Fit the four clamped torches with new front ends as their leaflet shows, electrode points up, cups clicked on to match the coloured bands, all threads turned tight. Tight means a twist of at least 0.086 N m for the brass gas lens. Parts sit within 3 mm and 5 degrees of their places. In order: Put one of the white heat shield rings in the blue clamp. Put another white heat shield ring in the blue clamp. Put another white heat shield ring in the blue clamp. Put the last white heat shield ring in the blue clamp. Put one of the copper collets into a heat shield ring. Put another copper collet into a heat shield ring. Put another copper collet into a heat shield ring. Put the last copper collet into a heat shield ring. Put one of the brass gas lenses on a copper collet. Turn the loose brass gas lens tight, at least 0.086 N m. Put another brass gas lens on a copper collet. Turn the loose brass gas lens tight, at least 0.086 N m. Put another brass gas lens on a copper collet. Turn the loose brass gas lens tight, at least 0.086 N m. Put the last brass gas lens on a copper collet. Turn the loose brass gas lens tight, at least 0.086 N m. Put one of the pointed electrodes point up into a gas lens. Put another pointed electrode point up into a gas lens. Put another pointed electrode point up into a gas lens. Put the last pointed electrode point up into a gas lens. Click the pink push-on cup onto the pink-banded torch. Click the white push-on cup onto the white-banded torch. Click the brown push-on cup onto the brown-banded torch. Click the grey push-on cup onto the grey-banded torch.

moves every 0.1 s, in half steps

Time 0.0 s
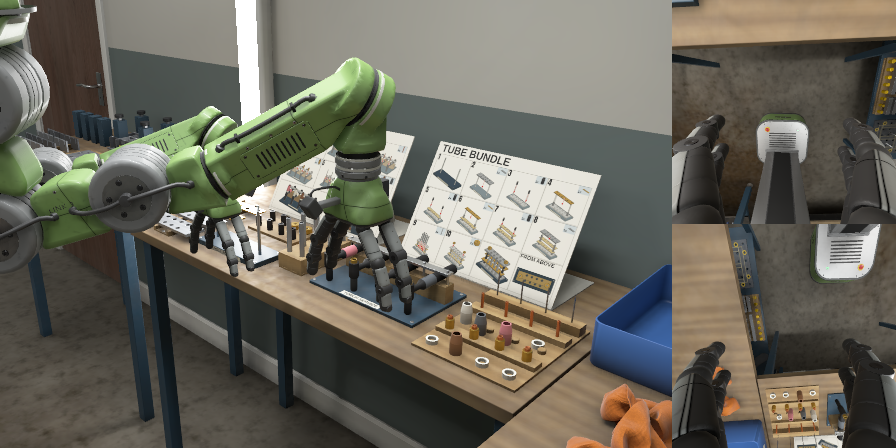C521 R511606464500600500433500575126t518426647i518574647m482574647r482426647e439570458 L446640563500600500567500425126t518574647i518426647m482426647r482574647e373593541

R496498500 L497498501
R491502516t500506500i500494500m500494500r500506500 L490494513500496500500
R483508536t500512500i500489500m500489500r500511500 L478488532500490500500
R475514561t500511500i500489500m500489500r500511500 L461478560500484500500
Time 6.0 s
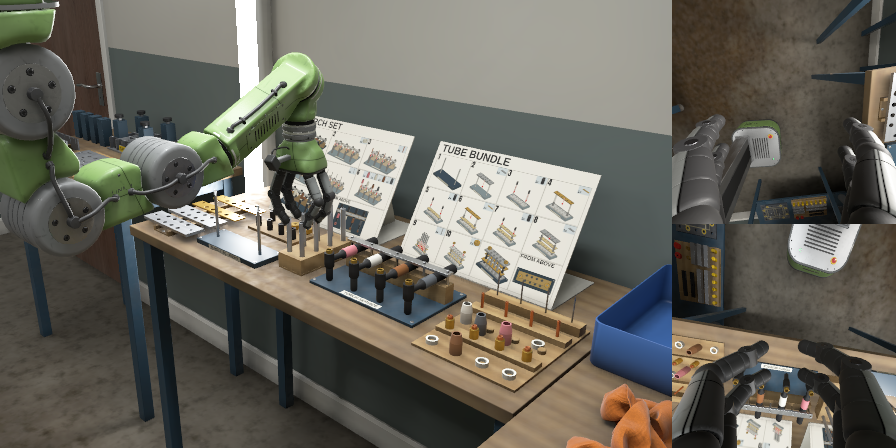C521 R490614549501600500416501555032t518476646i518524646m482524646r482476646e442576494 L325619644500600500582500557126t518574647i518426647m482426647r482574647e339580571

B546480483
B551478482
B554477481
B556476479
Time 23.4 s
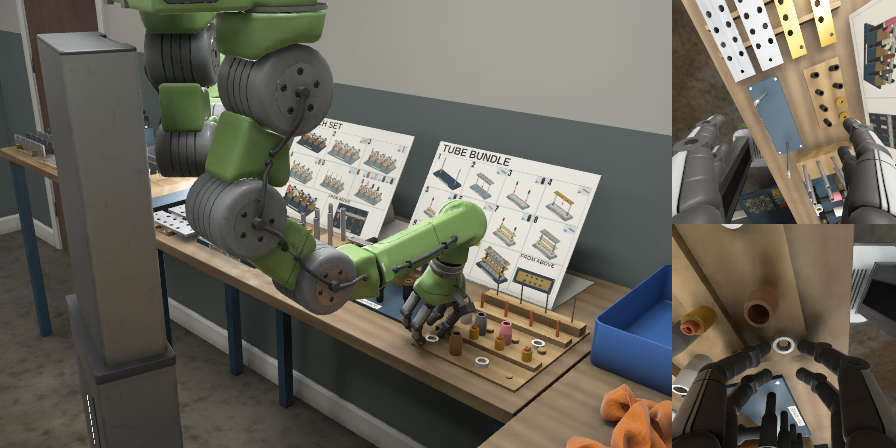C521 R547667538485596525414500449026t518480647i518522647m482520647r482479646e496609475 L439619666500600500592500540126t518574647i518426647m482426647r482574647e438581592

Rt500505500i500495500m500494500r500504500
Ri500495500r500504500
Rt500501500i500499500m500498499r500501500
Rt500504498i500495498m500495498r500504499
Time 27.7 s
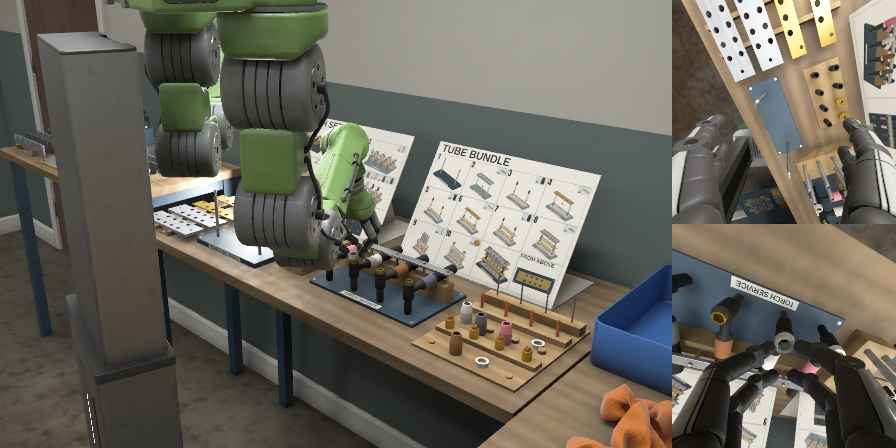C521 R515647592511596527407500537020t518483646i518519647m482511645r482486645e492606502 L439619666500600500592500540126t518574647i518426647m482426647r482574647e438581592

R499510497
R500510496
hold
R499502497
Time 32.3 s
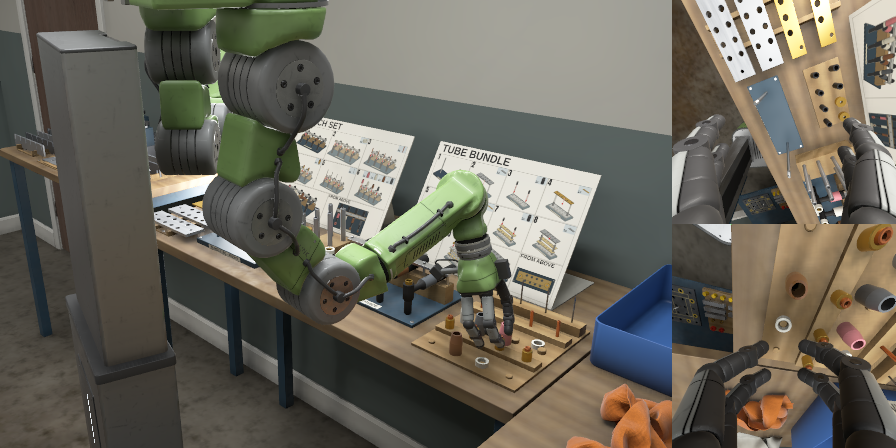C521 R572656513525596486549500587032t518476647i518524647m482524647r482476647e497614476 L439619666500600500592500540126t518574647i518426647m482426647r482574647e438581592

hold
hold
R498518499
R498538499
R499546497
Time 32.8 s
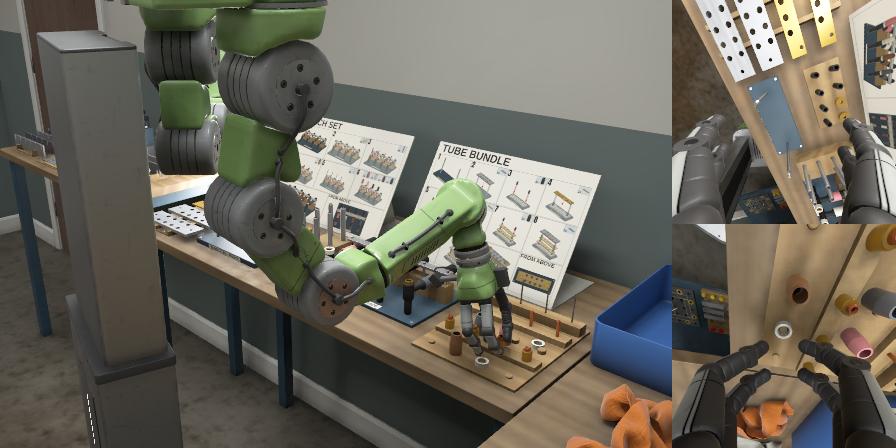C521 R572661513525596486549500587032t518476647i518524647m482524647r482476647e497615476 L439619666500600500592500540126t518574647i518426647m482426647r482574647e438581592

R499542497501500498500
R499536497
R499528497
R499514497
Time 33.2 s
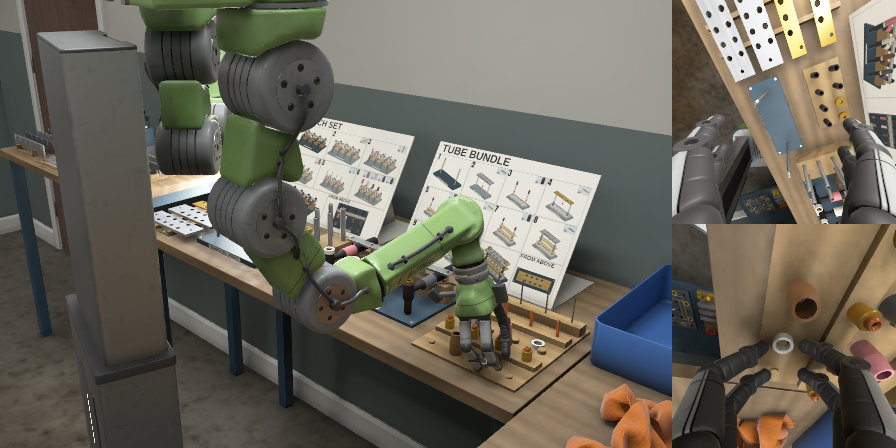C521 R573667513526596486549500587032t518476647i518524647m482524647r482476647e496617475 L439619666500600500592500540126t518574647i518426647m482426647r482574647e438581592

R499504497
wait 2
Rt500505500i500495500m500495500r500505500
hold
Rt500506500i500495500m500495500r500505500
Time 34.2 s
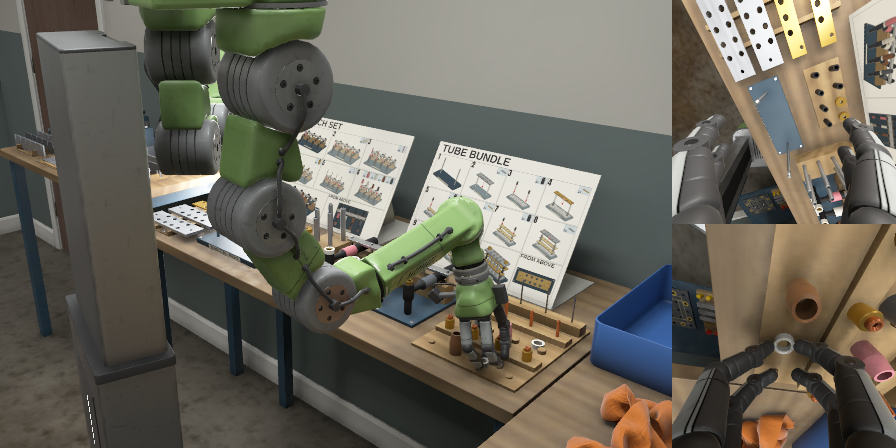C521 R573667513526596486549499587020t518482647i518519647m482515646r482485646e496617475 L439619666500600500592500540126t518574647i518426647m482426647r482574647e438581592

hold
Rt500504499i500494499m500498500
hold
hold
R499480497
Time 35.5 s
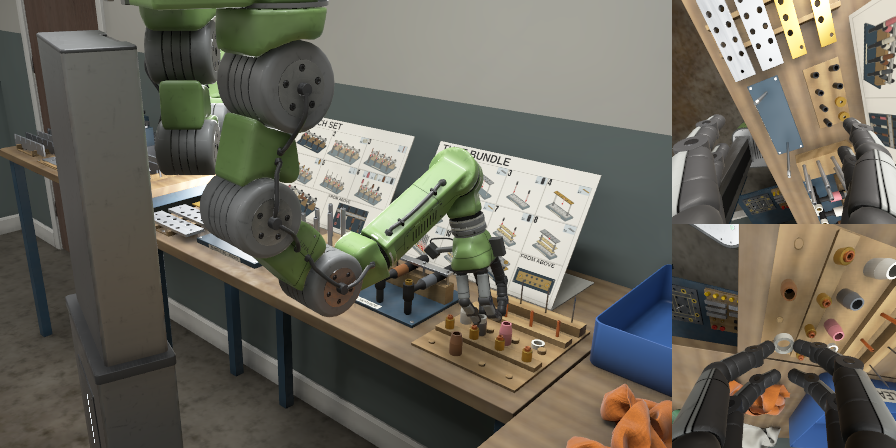C521 R570645517526595486549499587019t518483646i518518647m482512645r482488645e498611478 L439619666500600500592500540126t518574647i518426647m482426647r482574647e438581592

R445472581499456502500
R434488596499446502500
R429492604500450500500
R426496609500452500500
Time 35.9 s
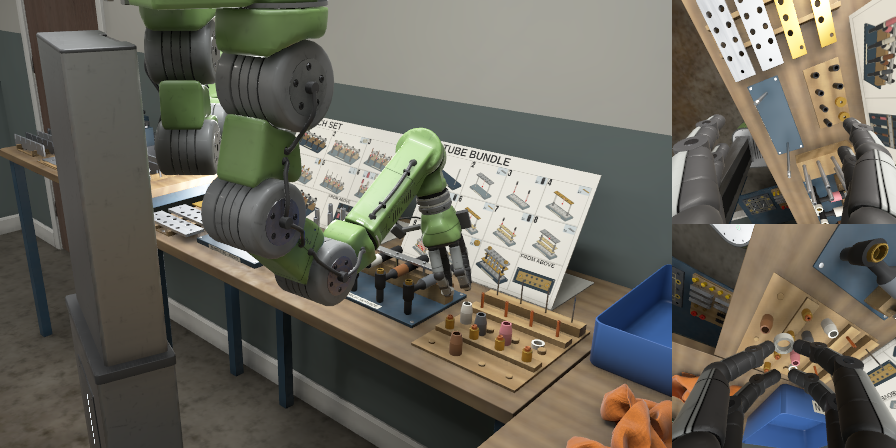C521 R559641534529595493522500598019t518483646i518518647m482512645r482488645e496610482 L439619666500600500592500540126t518574647i518426647m482426647r482574647e438581592

R424496613502452501500
R422496612502452501500
R423494610502452501500
R425496607502454501500
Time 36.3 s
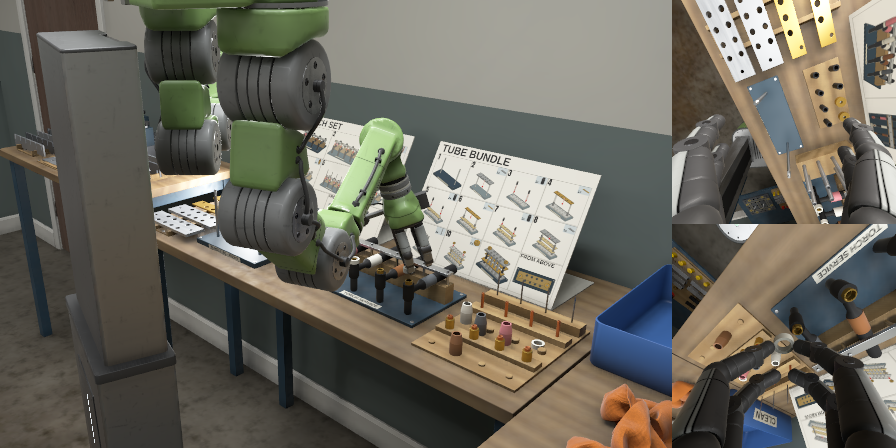C521 R541640560530595504484501599019t518483646i518518647m482512645r482488645e495608491 L439620666500600500592500540126t518574647i518426647m482426647r482574647e438581592

R430496598502456501500
R449506570502468501500
R471516537503482502500
R489516514
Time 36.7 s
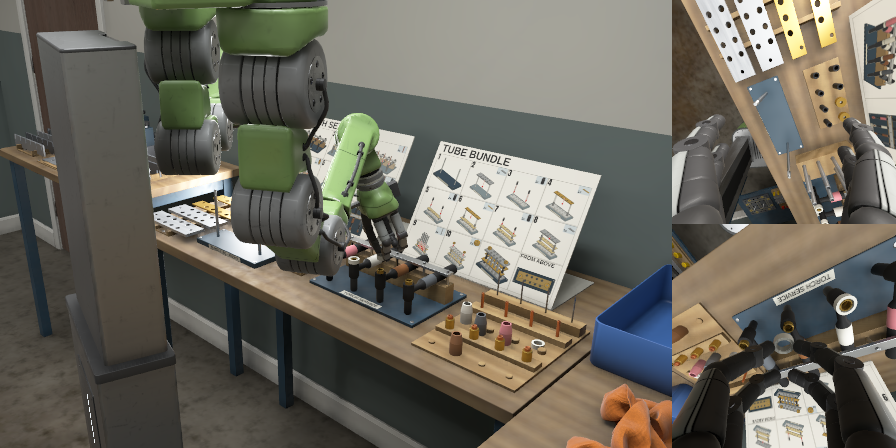C521 R530642576528596510462501593019t518483646i518518647m482512645r482488645e494607499 L439620666500600500592500540126t518574647i518426647m482426647r482574647e438581592

R495508504
R498502499
hold
hold
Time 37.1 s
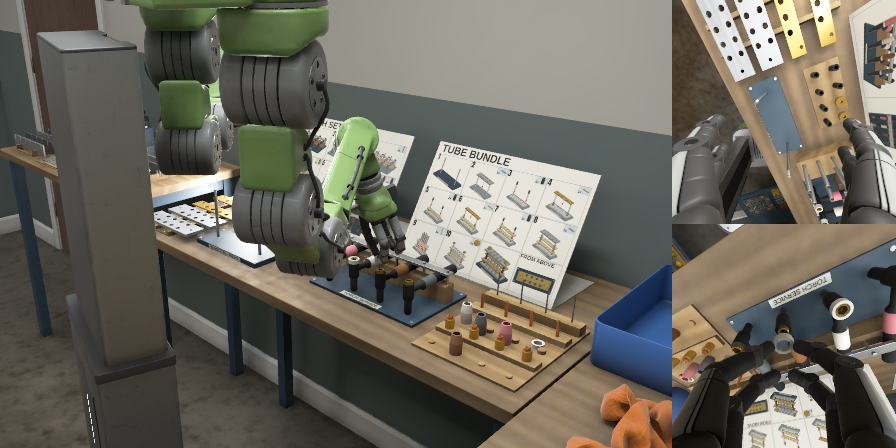C521 R530643577527596512462500592019t518483646i518518647m482512645r482488645e494608499 L439619666500600500592500540126t518574647i518426647m482426647r482574647e438581592

hold
hold
hold
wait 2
R499514497
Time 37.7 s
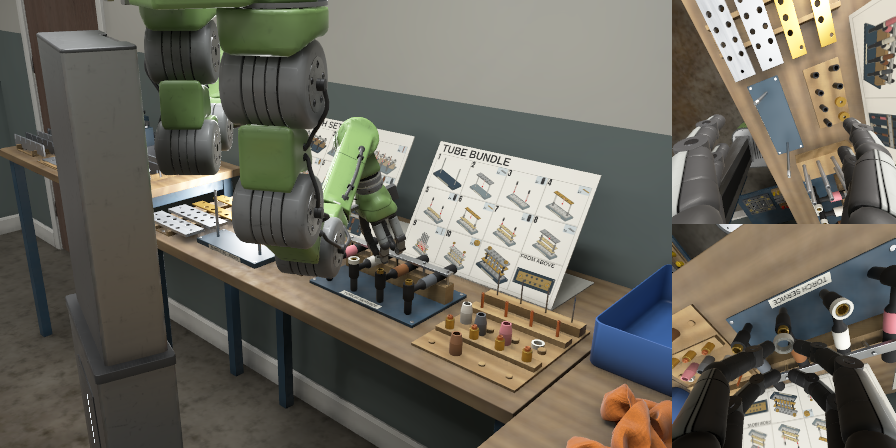C521 R530643577527596512462500592019t518483646i518518647m482512645r482488645e494608499 L439619666500600500592500540126t518574647i518426647m482426647r482574647e438581592

R499526497499500502500
R500526496
R502516497
R499514497
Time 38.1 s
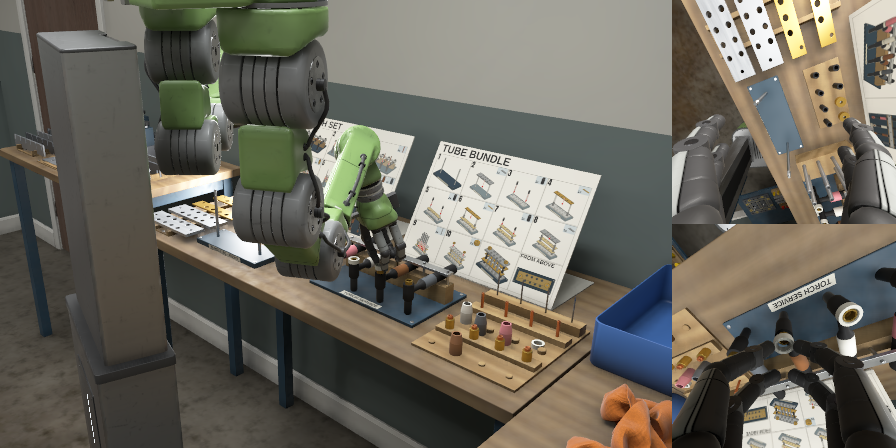C521 R530648577526596511462500592019t518483646i518518647m482512645r482488645e494609498 L439620666500600500592500540126t518574647i518426647m482426647r482574647e438581592

R499512497
hold
R499500497
hold
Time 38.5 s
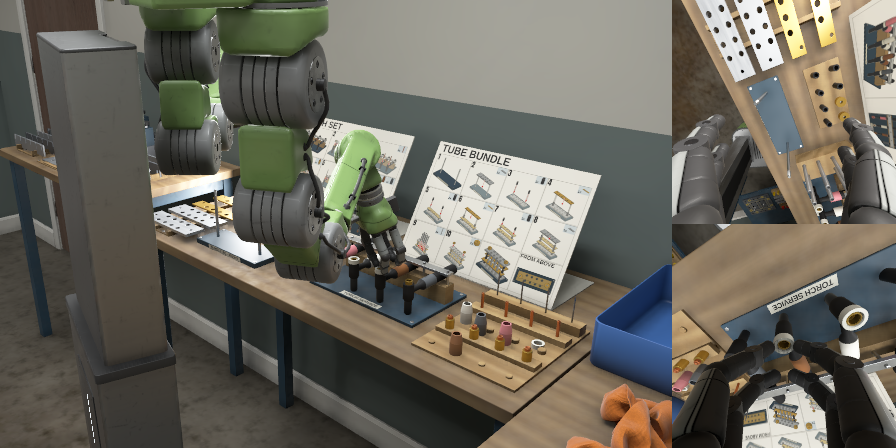C521 R530649577526596511462500592019t518483646i518518647m482512645r482488645e494610498 L439619666500600500592500540126t518574647i518426647m482426647r482574647e438581592

hold
Rt500502500i500497499
Rt500501500i500499500
Rt500499500i500501500m500501500r500499500
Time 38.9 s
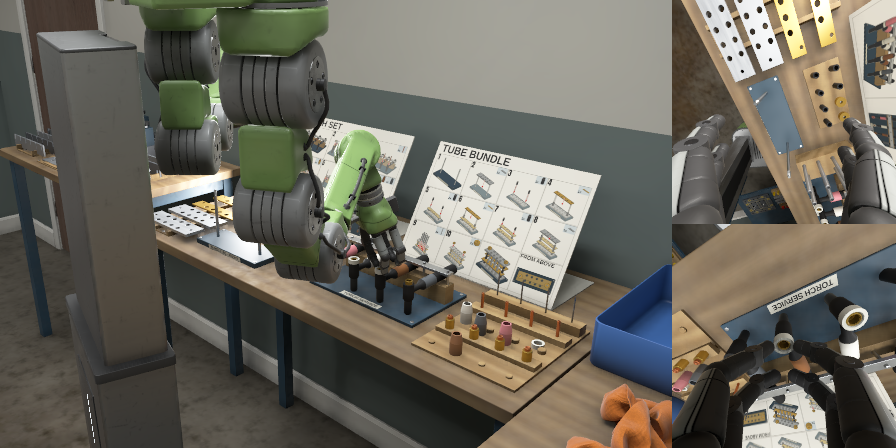C521 R530649577526596511462500592020t518482647i518518647m482512645r482488645e494610498 L439619666500600500592500540126t518574647i518426647m482426647r482574647e438581592

Rt500498499i500502500m500502500r500498500
Rt500498499i500503499m500503500r500497500
Rt500497500i500503500m500504500r500496500
Rt500496500i500505500m500508501r500492501
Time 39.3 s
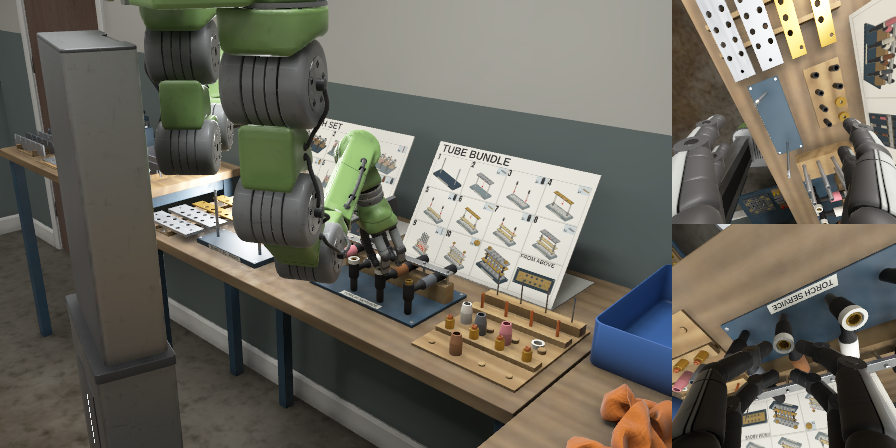C521 R530649577526596511462500592026t518480646i518521647m482514645r482486645e494610498 L439619666500600500592500540126t518574647i518426647m482426647r482574647e438581592

Ri500503500m500508501r500492501
Rm500507501r500493501
Rt500499500r500496501
hold
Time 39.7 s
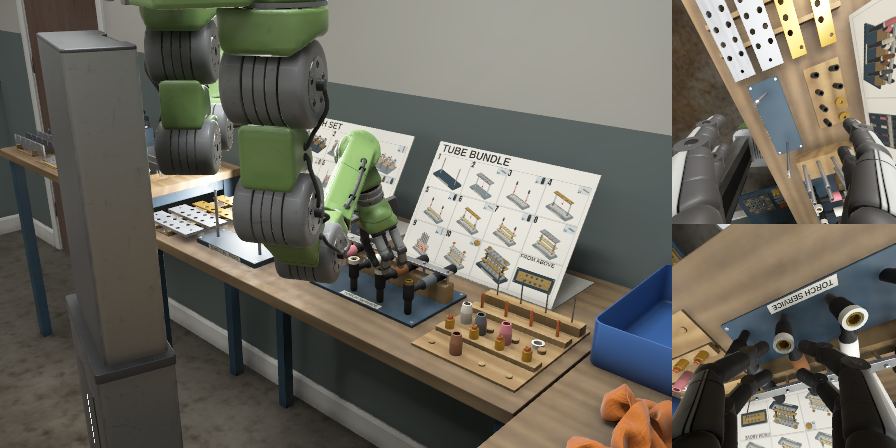C521 R530649577526596511462500592032t518476646i518524647m482523646r482477646e494610498 L439619666500600500592500540126t518574647i518426647m482426647r482574647e438581592

hold
R500486496
R502462497
R513448489500494500500
R532448477500482500500
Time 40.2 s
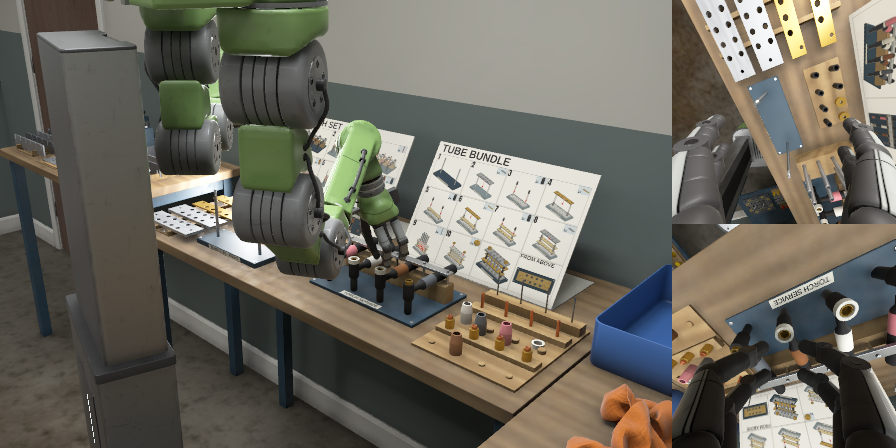C521 R531643576526596512461500592032t518476646i518524647m482523646r482477646e494608498 L439620666500600500592500540126t518574647i518426647m482426647r482574647e438581592

R540464472500458500500
R534482478500426500500
R533496480498404499500
R541502473500396500500
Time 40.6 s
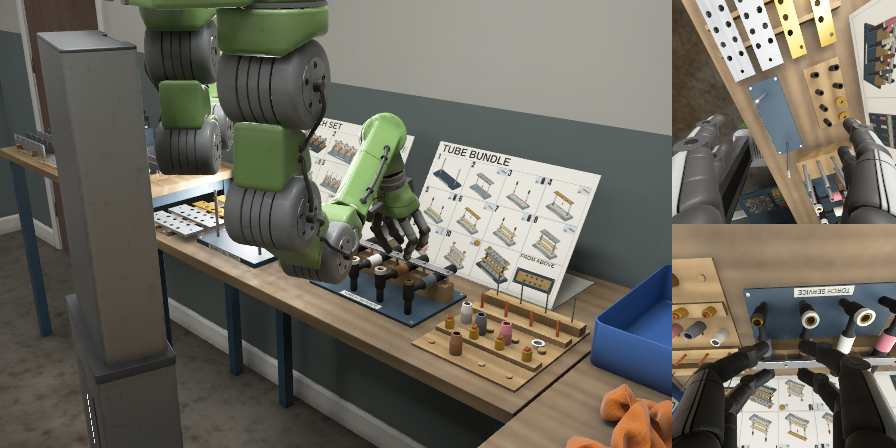C521 R539639572518596522424500565032t518476646i518524647m482523646r482477646e497608493 L439619666500600500592500540126t518574647i518426647m482426647r482574647e438581592

R551504465500396500500r500499500
R556504461501394498500
R556506456501394498500
R555504454501394498500
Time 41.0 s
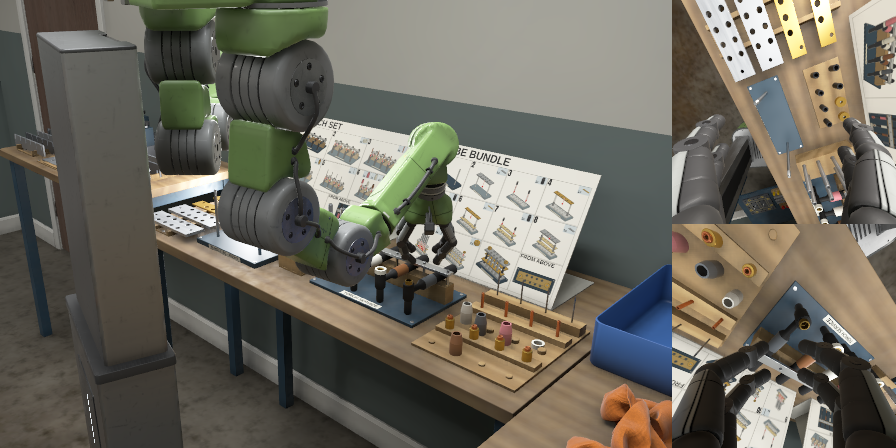C521 R549640565499596529400500496032t518476646i518524647m482523646r482476646e504606490 L439619666500600500592500540126t518574647i518426647m482426647r482574647e438581592

R556504452501394498500
R556504452501394498500
R557504450500394500500
R558502449498394499500
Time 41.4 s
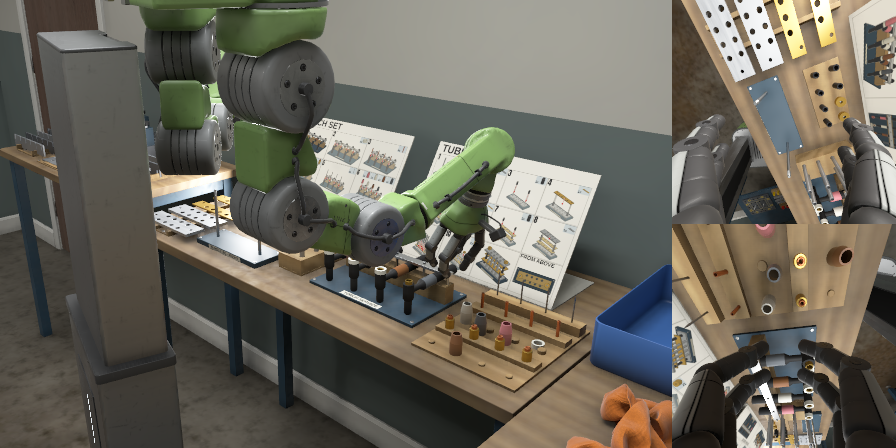C521 R560641555479596521429500429032t518476646i518524647m482523646r482476646e516597493 L439619666500600500592500540126t518574647i518426647m482426647r482574647e438581592

R560502445499394497500
R560504445501394498500
R561506443500394500500
R564504443500394500500
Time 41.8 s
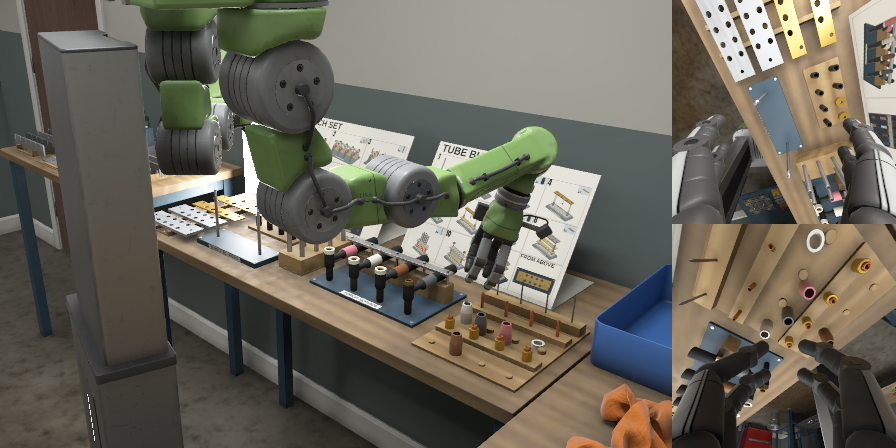C521 R573642544470596501496500400032t518476646i518524647m482523646r482476646e529583498 L439619666500600500592500540126t518574647i518426647m482426647r482574647e438581592

R565504445501394498500e548452524
R568504448501394498500e540472519
R557504455499394497500
R540502468499394497500
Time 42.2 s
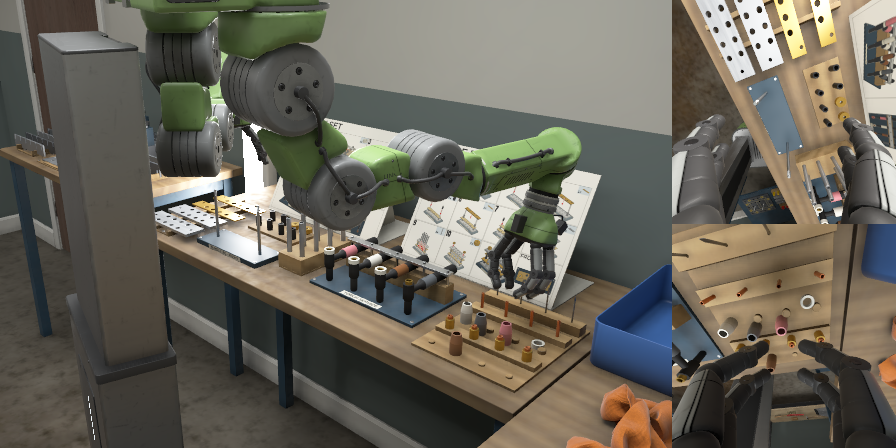C521 R587643533477596481565500424032t518476646i518524647m482523646r482476646e537575502 L439620666500600500592500540126t518574647i518426647m482426647r482574647e438582592

R534514474498412499500
R542536469498448499500
R542550469500478500500
R527552481
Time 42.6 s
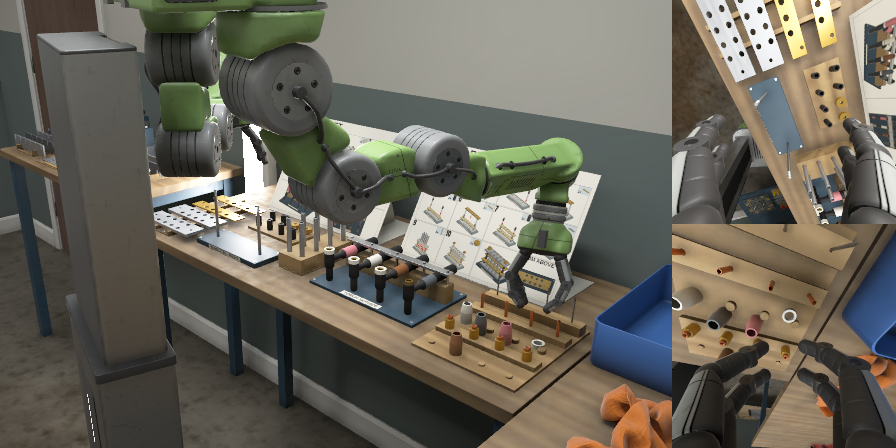C521 R595649528487595473591500458032t518476646i518524647m482523646r482476646e540575503 L439619666500600500592500540126t518574647i518426647m482426647r482574647e438581592

R510540492
R500524496
R498508499
R497502498
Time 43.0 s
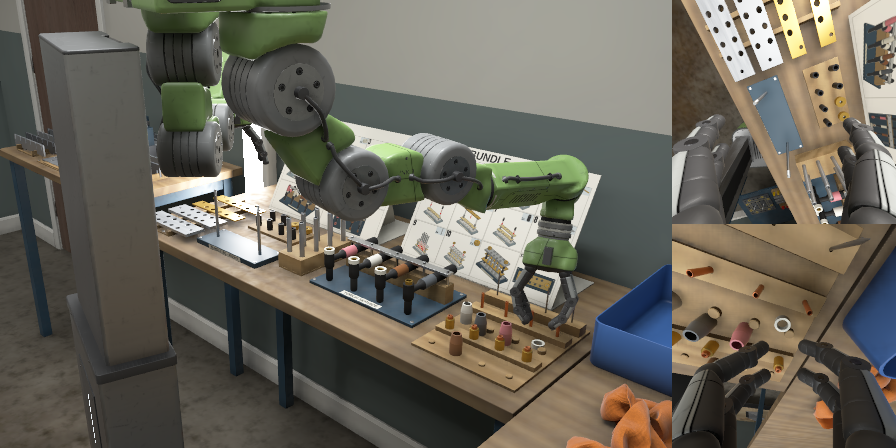C521 R597655527487595473591500459032t518476646i518524647m482523646r482476646e541577503 L439619666500600500592500540126t518574647i518426647m482426647r482574647e438581592

hold
hold
hold
hold
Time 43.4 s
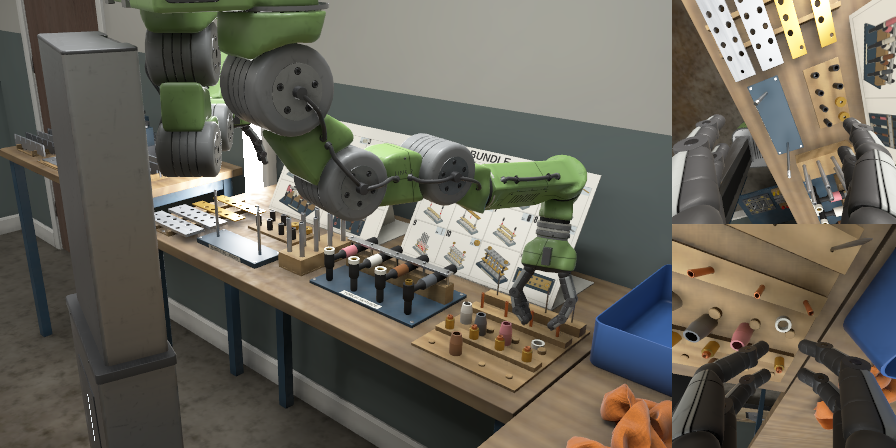C521 R597656527488595473591500459032t518476646i518524647m482523646r482476646e541578503 L439619666500600500592500540126t518574647i518426647m482426647r482574647e438581592

R499498497
hold
hold
R498518496
R498536496
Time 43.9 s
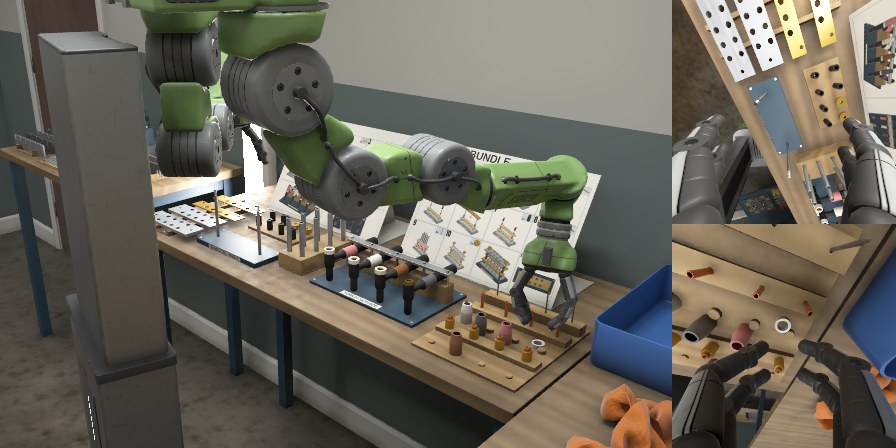C521 R597657527488595473591500458032t518476646i518524647m482523646r482476646e541578503 L439619666500600500592500540126t518574647i518426647m482426647r482574647e438581592

R498546496
R499542497
R498536499
R497526498
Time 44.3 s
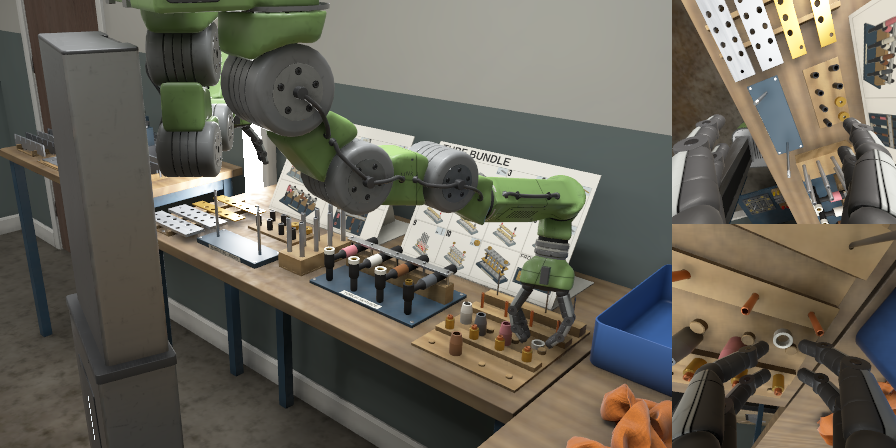C521 R597666527487595473591500458032t518476646i518524647m482523646r482476646e543581504 L439619666500600500592500540126t518574647i518426647m482426647r482574647e438581592

R498514496
hold
hold
hold
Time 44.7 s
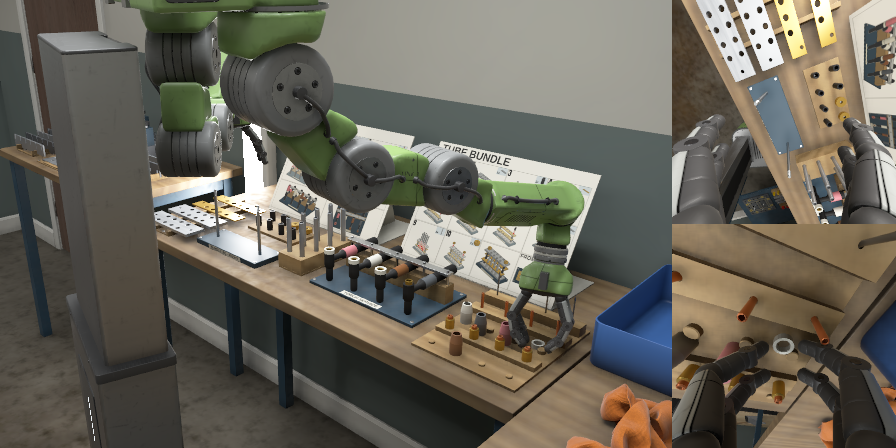C521 R597667527488596473591500458031t518476646i518523646m482523646r482476646e543582504 L439619666500600500592500540126t518574647i518426647m482426647r482574647e438581592

Rt500502500i500498500m500498500r500502500
Rt500504500i500496500m500496500r500504500
Rt500504500i500496500r500504500
Rt500504500i500495500m500496500r500504500
Rt500504500i500496500m500496500r500504500
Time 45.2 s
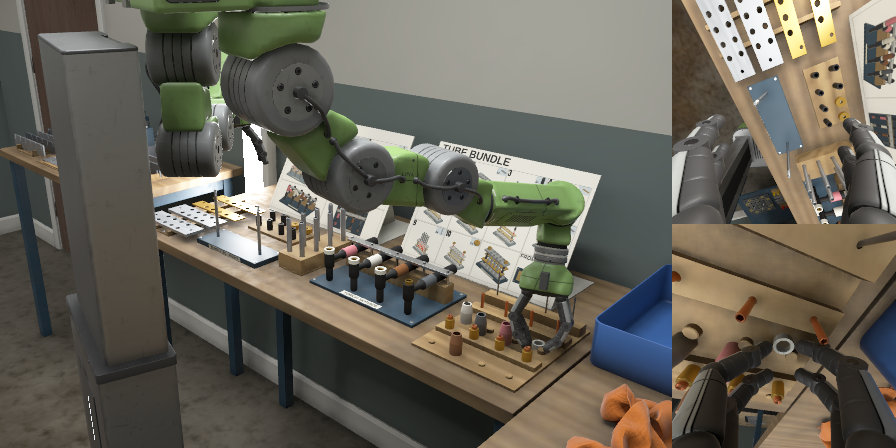C521 R597667527488596473591500458024t518481646i518520646m482519646r482480646e543582504 L439619666500600500592500540126t518574647i518426647m482426647r482574647e438581592

Rt500501500i500498500m500499500r500501500
Rt500502499i500495499m500496499r500504499
hold
Rt500503499i500494498m500496499r500504499
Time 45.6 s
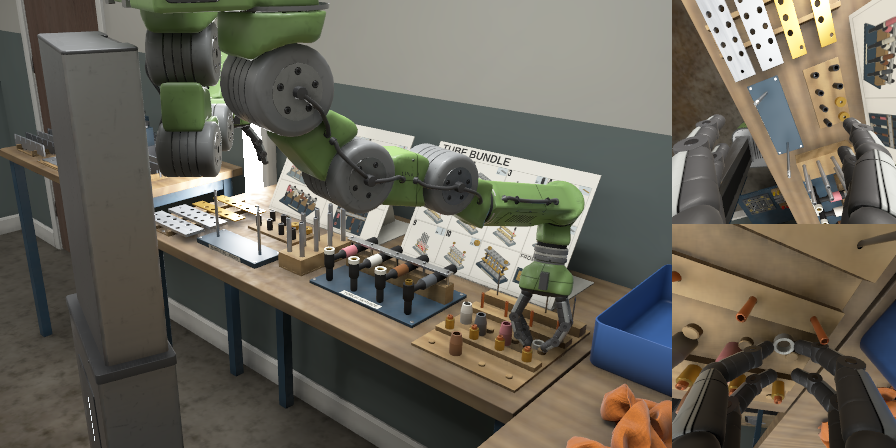C521 R597667527488596473591500458021t518482646i518519646m482515645r482485645e543582504 L439619666500600500592500540126t518574647i518426647m482426647r482574647e438581592

hold
Ri500495499
Rt500503499i500496499
hold
R498496496
R498478496e493502496
R499458497
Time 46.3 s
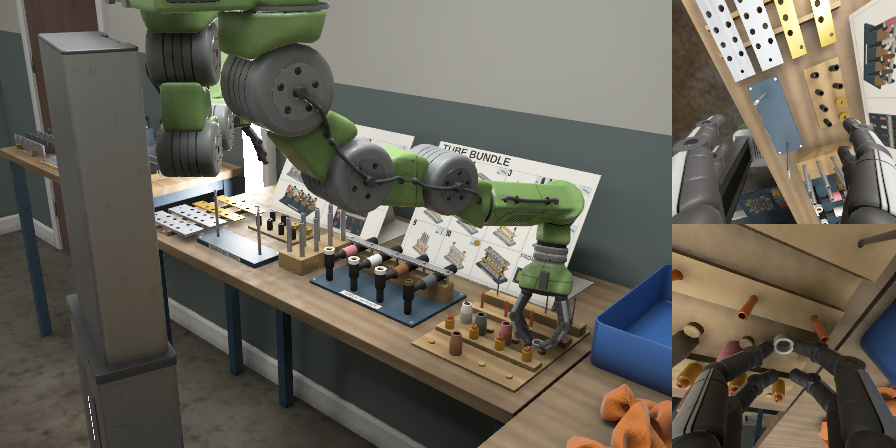C521 R597666527488595473591500458021t518482646i518518646m482514645r482486645e542582504 L439619666500600500592500540126t518574647i518426647m482426647r482574647e438581592

R498446499
R497442498
R495438497500500500500
R490436501
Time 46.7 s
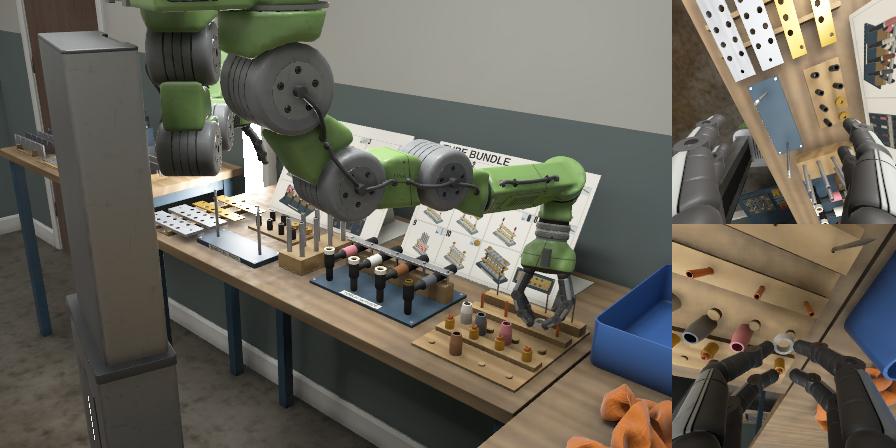C521 R596655527488596473591500459021t518482646i518518646m482514645r482486645e540579502 L439619666500600500592500540126t518574647i518426647m482426647r482574647e438581592

R473434510
R459436518499508502500
R456456520499534502500
R461476519500560500500
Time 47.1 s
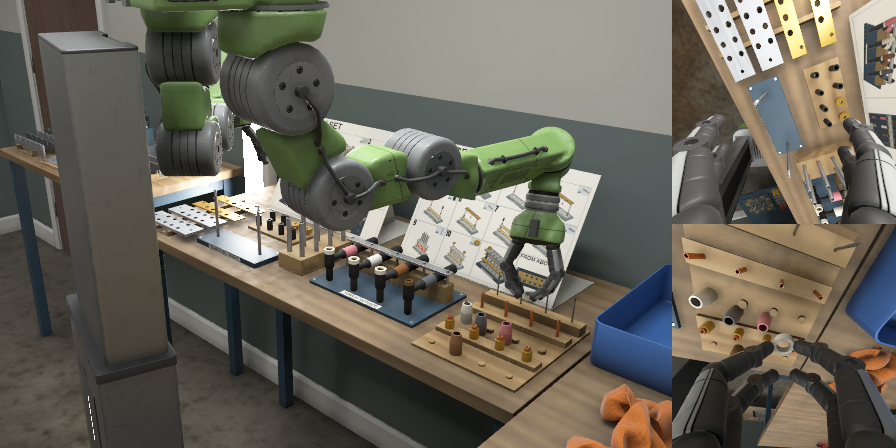C521 R590643531486596475587499450021t518482646i518518646m482514645r482486645e535575502 L439619666500600500592500540126t518574647i518426647m482426647r482574647e438581592

R466492517499574502500
R469494517501578503500
R462496521502578501500
R452498525500578500500
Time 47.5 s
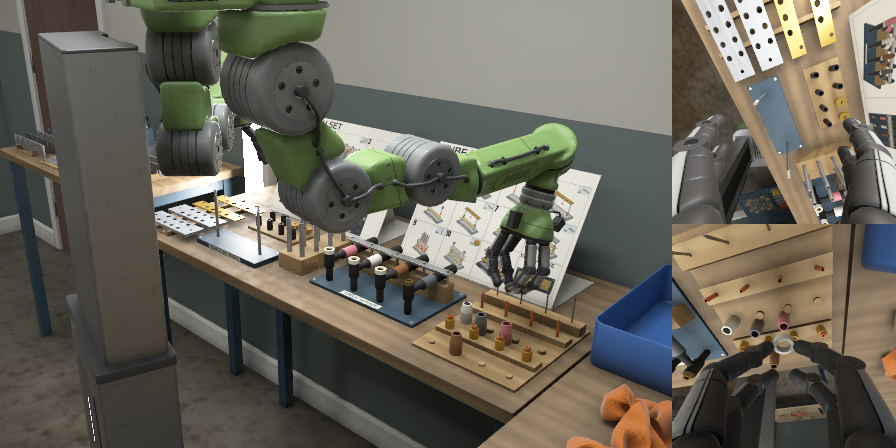C521 R583641535475596486549500413021t518482646i518518646m482514645r482486645e534578500 L439620666500600500592500540126t518574647i518426647m482426647r482574647e438581592

R446498528500578500500
R447496531502578501500
R447496531502578501500
R448498532501578503500e462542482
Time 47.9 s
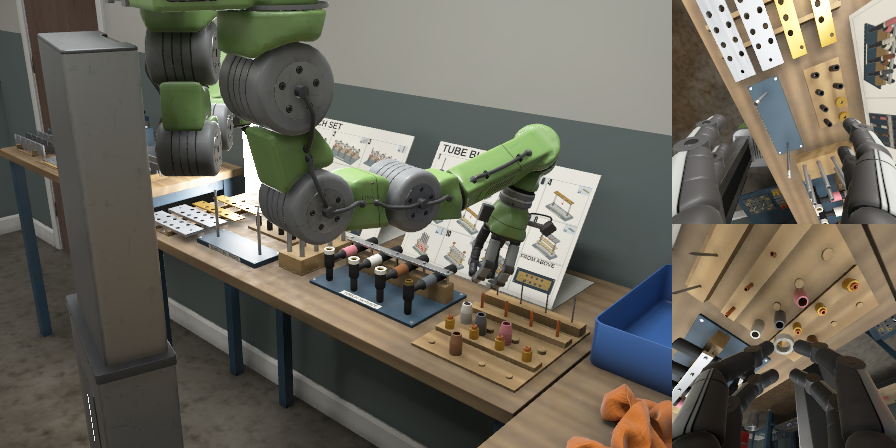C521 R572641543471596502496500400021t518482646i518518646m482514645r482486645e527588497 L439619666500600500592500540126t518574647i518426647m482426647r482574647e438581592

R451498531501578503500
R453498532502578501500
R454498531500578500500
R452498530499578502500
